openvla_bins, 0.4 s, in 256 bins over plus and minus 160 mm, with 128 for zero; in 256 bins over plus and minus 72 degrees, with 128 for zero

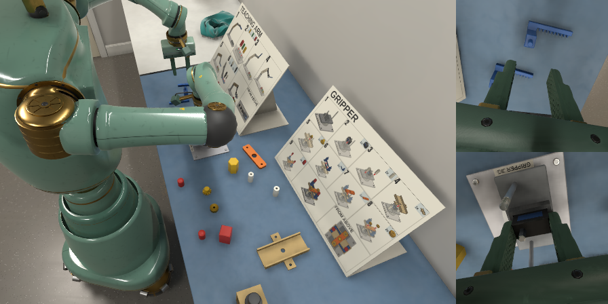R -75 -78 1083, -1 64 77, -31 -73 61, 39. L -171 -298 1185, -1 63 78, -97 17 -15, 38. Base. Camera 847, 0 -64 -77

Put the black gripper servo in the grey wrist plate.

128 128 129 128 128 128 123 128 128 128 128 128 128 88 128 128 128
